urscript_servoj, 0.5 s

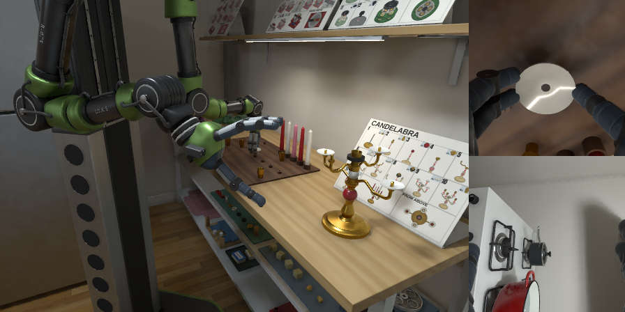R joints 10 -36 141 0 -63 0, 436 -285 343, 97 -18 -14, 14 -2 99, 126, tips 0 -75 146, 12 74 147, -12 74 147. L joints 61 -4 90 -19 -51 -148, 260 596 55, 0 -2 -100, 8 100 -2, 48, tips 0 33 145, 12 -32 147, -12 -33 146. Torso joints 816. Base. Camera 504 -754 535, -23 90 -36, 97 25 0
servoj([0.1746, -0.6308, 2.4593, -0.0087, -1.0936, 0.0077]) # right
rq_move(0) # right
set_thumb([0.000, -0.075, 0.146]) # right
set_index([0.012, 0.074, 0.147]) # right
set_middle([-0.012, 0.074, 0.147]) # right
servoj([1.0594, -0.0629, 1.5654, -0.3399, -0.8928, -2.5774]) # left
rq_move(157) # left
set_thumb([0.000, 0.033, 0.145]) # left
set_index([0.012, -0.032, 0.147]) # left
set_middle([-0.012, -0.033, 0.146]) # left
set_torso([0.816])
set_base([0.000, 0.000, 0.0000])

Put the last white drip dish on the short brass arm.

servoj([0.8475, -0.1634, 1.7601, -0.3957, -1.0253, -2.4785]) # left
rq_move(187) # left
set_thumb([0.000, 0.025, 0.144]) # left
set_index([0.012, -0.026, 0.146]) # left
set_middle([-0.012, -0.026, 0.145]) # left
set_base([0.000, 0.000, -0.0001])
